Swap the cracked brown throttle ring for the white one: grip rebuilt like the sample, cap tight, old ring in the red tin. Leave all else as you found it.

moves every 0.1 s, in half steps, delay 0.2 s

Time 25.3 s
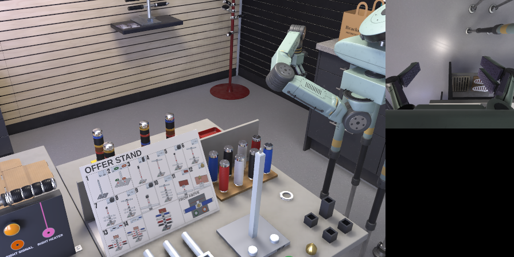C530 R624686693500600500551500414120e590650613

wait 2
B500498501
B499495503
B499493504
B499491505
B499489506
B498487507
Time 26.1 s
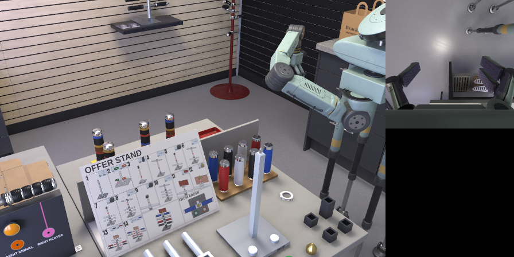C530 R623686695500600500552500415120e589650614

B498484508
B498482509
B497480511
B497479512
B497477513
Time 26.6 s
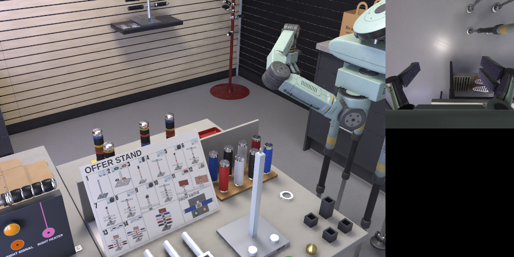C530 R617686699500600500555500416120e586650618

B497474514
B497472515
B496471516
B496470516
B496468517
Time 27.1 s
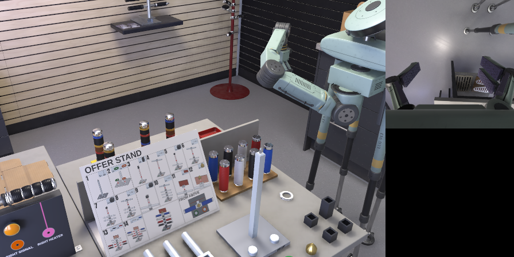C530 R608686706500600500559500419120e581650623

B496465519
B496464519
B496463520
B496462521
B495460522
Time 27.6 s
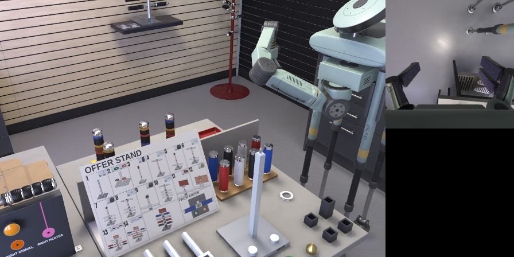C530 R595686715500600500564500423120e574650630

B495459522
B495459522
B495457523
B495456524
B495455525
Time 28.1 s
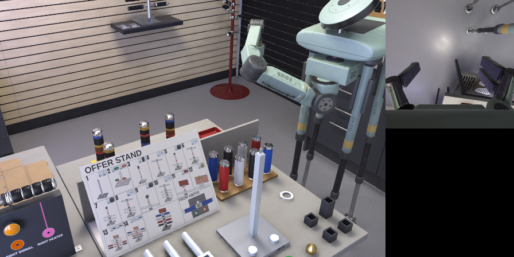C530 R579686724500600500570500429120e565650638

B495455525
B495455524
B495455524
B495454525
B494453526
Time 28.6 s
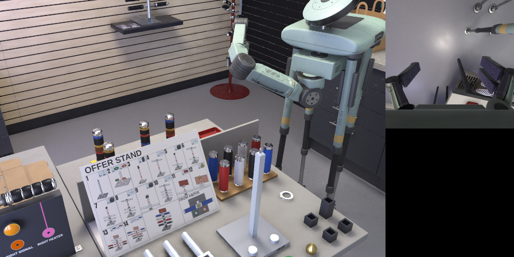C530 R559686733500600500577500436120e554650646

B494453525
B495453525
B495454525
B495454526
B495454525
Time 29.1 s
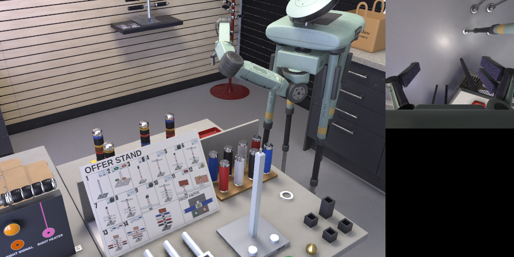C530 R538686741500600500582500443120e541650653

B495454524
B495454525
B494455525
B495457524
B495456523
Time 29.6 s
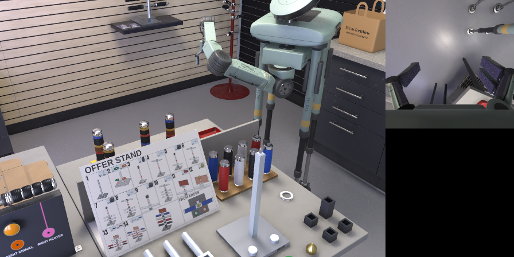C530 R517686746500600500588500452120e529650659

B495458522
B495459522
B495460522
B496461522
B496463520
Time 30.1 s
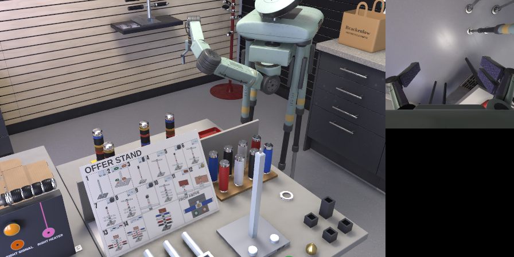C530 R498686749500600500591500459120e516650663

B496463520
B496465519
B496467518
B496469517
B496471516
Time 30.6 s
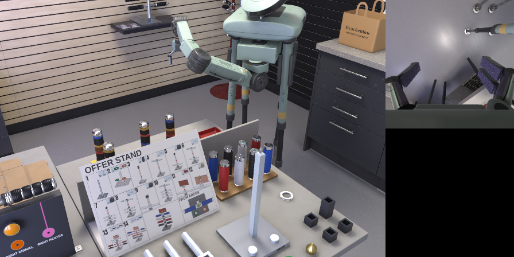C530 R480686750500600500594500466120e505650666

B496473515
B497474514
B497475513
B497477512
B497480511
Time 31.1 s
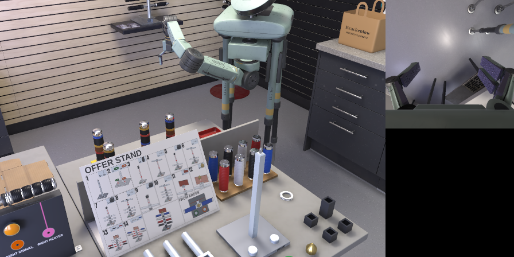C530 R467686750500600500596500472120e497650668

B498482510
B498484509
B498486508
B498488507
B499490505
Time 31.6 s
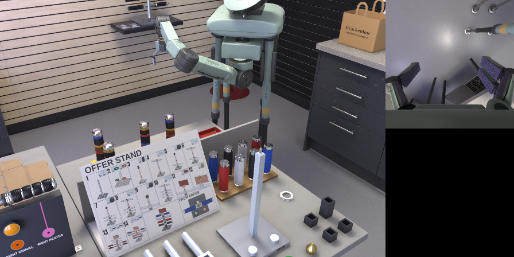C530 R458686749500600500597500476120e491650668

B499492504
B499494503
hold
hold
hold
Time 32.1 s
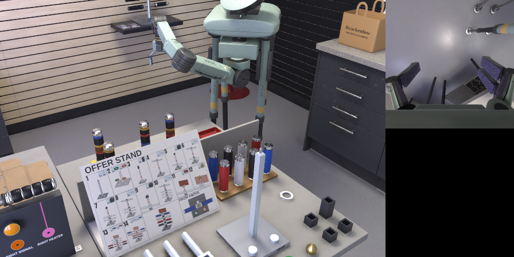C530 R454686749500600500597500477120e488650669

hold
B500498501
B499496502
B499494503
B499492504
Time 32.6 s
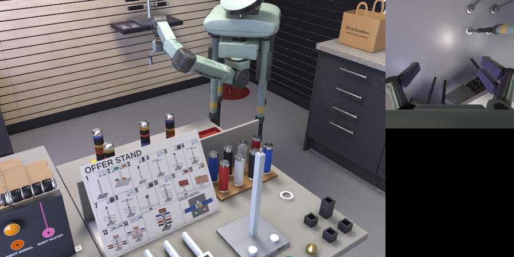C530 R454686749500600500597500477120e488650669

B499490505
B498488506
B498485508
B498483509
B497481510
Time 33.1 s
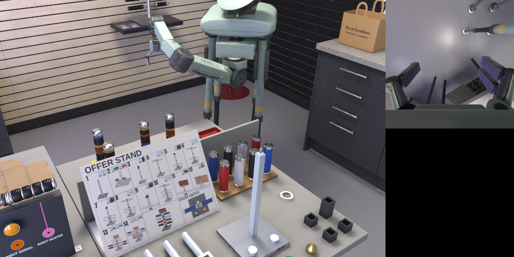C530 R450686749500600500598500479120e485650669

B497480511
B497478512
B497475513
B496473513
B496471515
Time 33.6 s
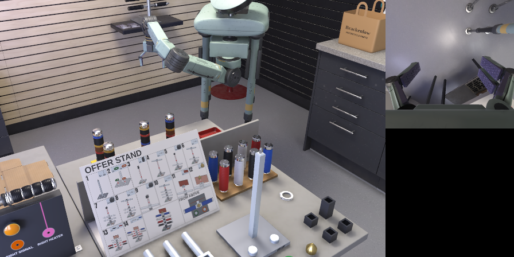C530 R440686748500600500599500483120e479650670

B496471515
B496469517
B496467518
B496465518
B495463519
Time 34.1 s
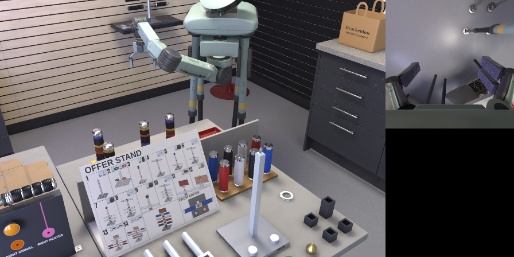C530 R426686746500600500599500489120e470650670

B495462520
B495462520
B495460521
B495459521
B495458521
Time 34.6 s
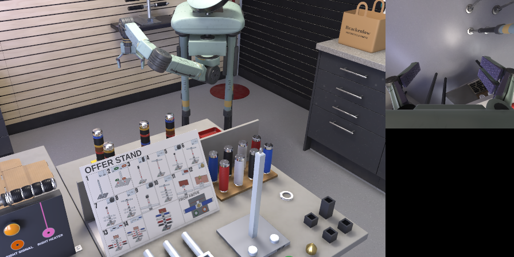C530 R409686742500600500600500496120e458650670

B494457523
B494456523
B494455523
B495454524
B495455524
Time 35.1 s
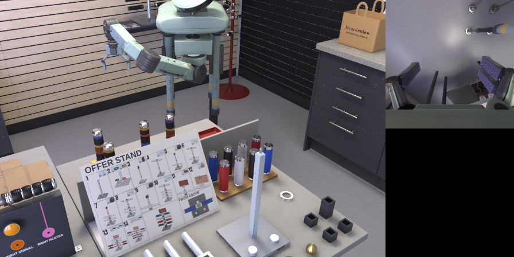C530 R390686737500600500600500505120e445650669

B494455524
B494453524
B494453524
B494454524
B494454524
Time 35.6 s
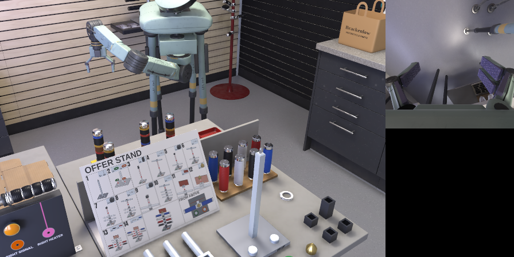C530 R369686729500600500599500514120e431650666

B494453525
B494453525
B495454524
B495455523
B494454524
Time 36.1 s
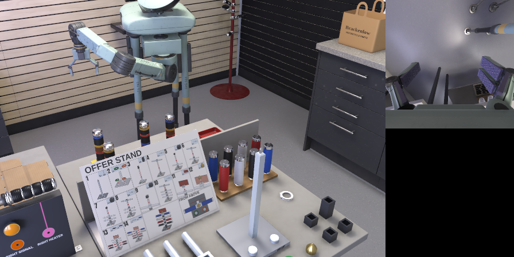C530 R350686719500600500597500523120e417650662

B494455523
B494456523
B495457523
B495459522
B495459521
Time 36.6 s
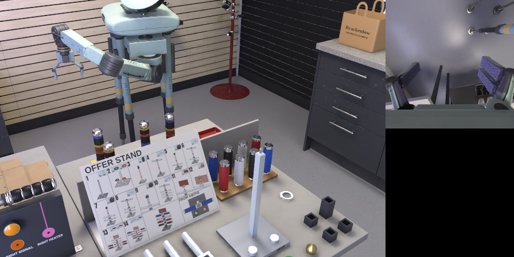C530 R332686708500600500595500531120e404650657

B495459521
B495461520
B495462520
B495464519
B495465518
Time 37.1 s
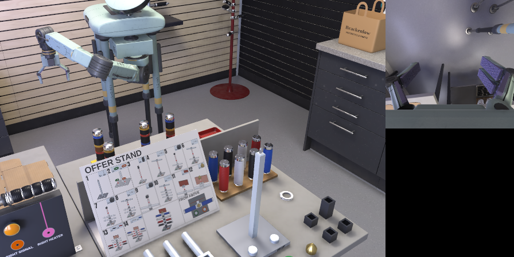C530 R317686696500600500592500539120e392650651

B496467517
B496468517
B496470516
B496472514
B497474513
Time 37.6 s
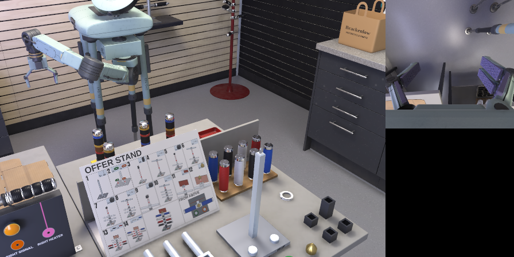C530 R305686686500600500589500545120e383650646

B497476513
B497478512
B497480511
B497481510
B498483509
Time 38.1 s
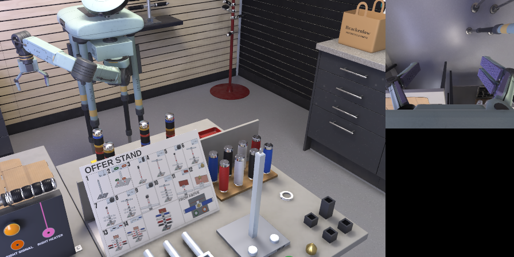C530 R297686678500600500587500549120e376650641

B498486507
B498488506
B498490505
B499492504
B500494503
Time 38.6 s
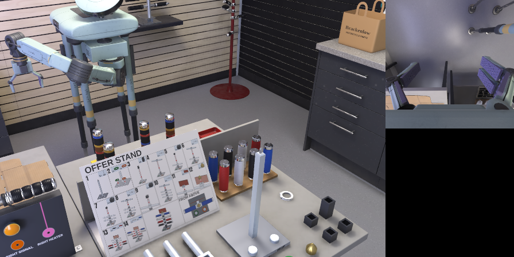C530 R292686673500600500586500552120e372650639

B500497502
hold
hold
R522496487500502500500
R546492472500504500494
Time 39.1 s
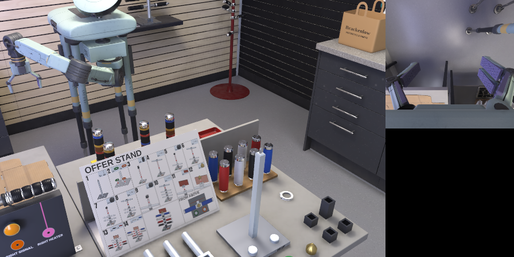C530 R291686671500600500585500552120e371650638

R569486459500504500500
R582484451500504500490
R586484449500506500500
R589484447501506497496
R589482447501506497500e597498510
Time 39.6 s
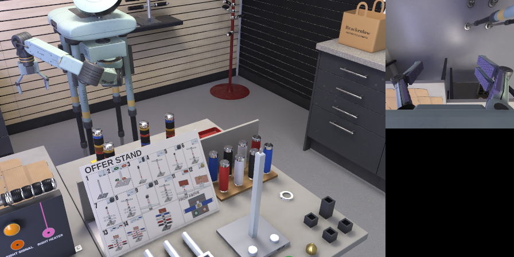C530 R306683662499600500587501549110e385652635

R589482447499506498495e600490519
R592482447499506498500e605482531
R589484447499506498496e595494530
R586484449501506497500e585496533
R588484448501506497495e583492541
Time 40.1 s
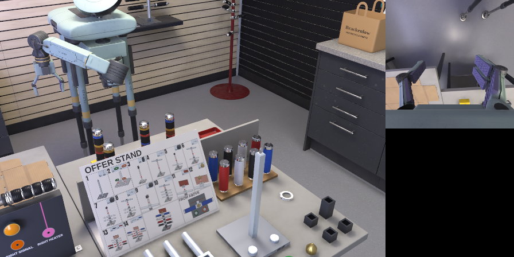C530 R331678648499600500590501544101e412652638

R591484446499506498500e585482552
R591484446500506500495e575492548
R589486447500506500500e567490551
R589490447499506498496e556500543
R588492448499506498500e549498543
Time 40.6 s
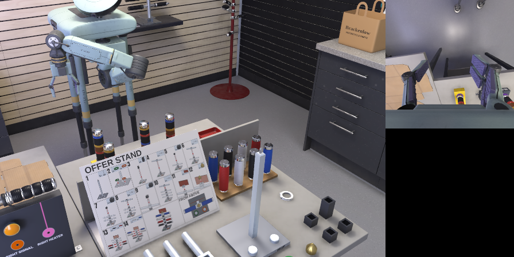C530 R355674634499600500592501539091e434650650

R588494445499506498495e545496543
R588496448499506498500e540492544
R588498448499506498495e535492542
R591500446499506498500e529504529
R591500446499506498495e524506525
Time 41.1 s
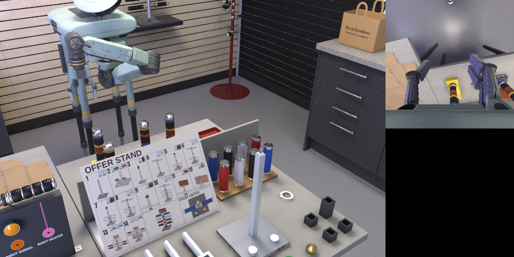C530 R379672620500600500594500533083e448650662

R590504444500506500500e521504523
R589504447499506498495e515488528
R591504446499506498500e511492522
R588504445499504498496e506504506
R590506444499504498500
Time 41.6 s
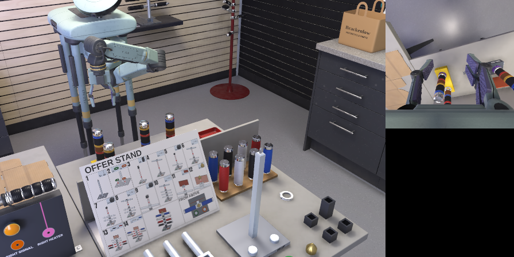C530 R404673606500600500596500528072e454650670

R587506446499506498496
R587506446499506498500
R587506446499506498495
R588506445497506499500
R585506447497506499497
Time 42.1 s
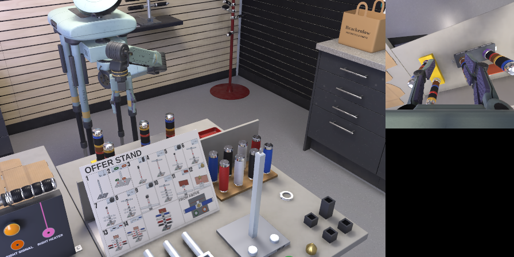C530 R429674591500600501597500523064e455652669

R571506455499506498500
R551504465
R529502478
hold
hold
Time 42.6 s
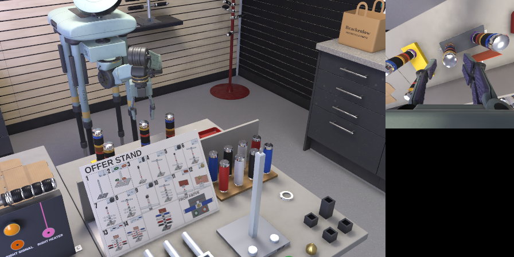C530 R448675580499600500598501518059e450653662

hold
hold
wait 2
R499500498
hold
hold
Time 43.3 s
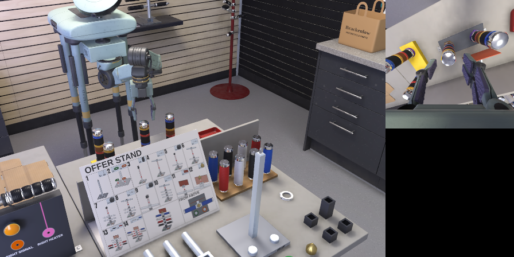C530 R448675580500600500598500518059e449653661

hold
R497514499500504500496
R496530500500508500492
R496536500500508500500
R497532499500508500500
R498518501
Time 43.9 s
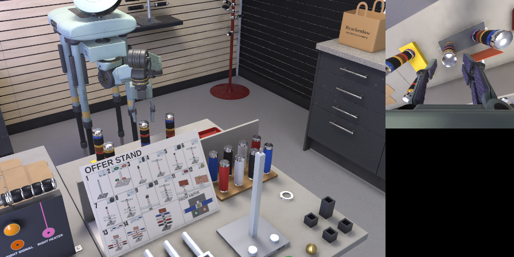C530 R447678579500600500599500516054e450655662

R500508500
hold
R500500500500500500478
hold
hold
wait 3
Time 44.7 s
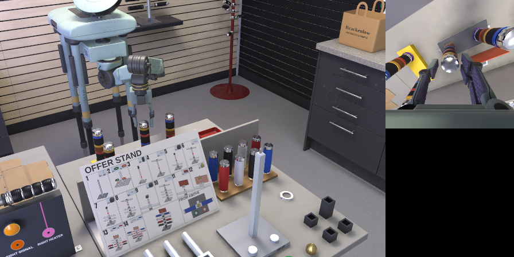C530 R447683580500600500599500512051e452657662

hold
hold
hold
hold
hold
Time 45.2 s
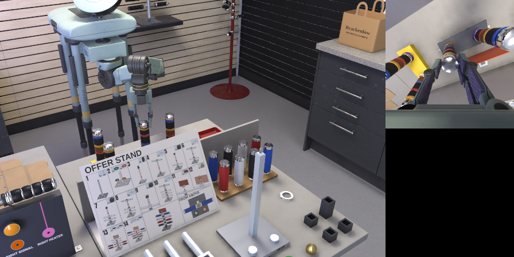C530 R447683580500600500599500512037e452657663

hold
R497500499500450500500
R497500499500400500500
R497498499498380501490
R497498499498378501500
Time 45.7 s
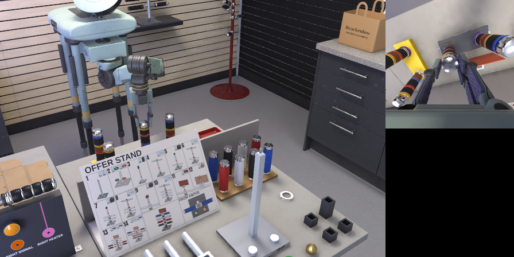C530 R447683579501600500594499535036e452657663

R497498499498376501500
R497498499498376501500
R497498499498380501500
R497498499498380501500
R497498499498376501500
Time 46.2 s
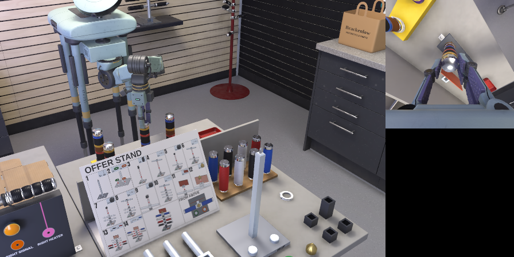C530 R447683580501600501509499600036e452654663

R496498498498378501500
R496498498497378499500
R496498498499380498500
R496498498499378498500
R496498498499378498500
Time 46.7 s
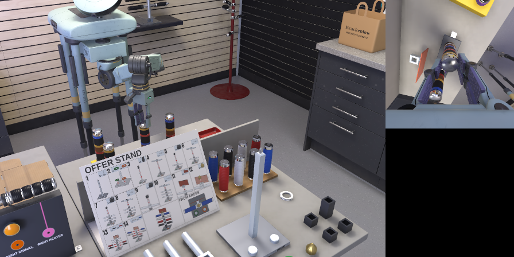C530 R447683580500600501414499551036e451651664

R498498497499378498500
R498498497499380498500
R498498497499378498500
R498498497499378498500
R498498497501378497500
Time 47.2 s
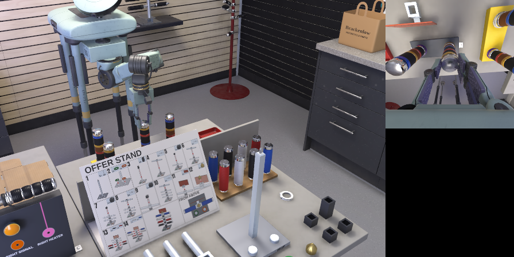C530 R447683580499600501416499445036e450648666

R498498497501380497500
R498498497501380497500e495494499
R499498498502378499500
R499498498502378499500
R499498498502378499500e497504495
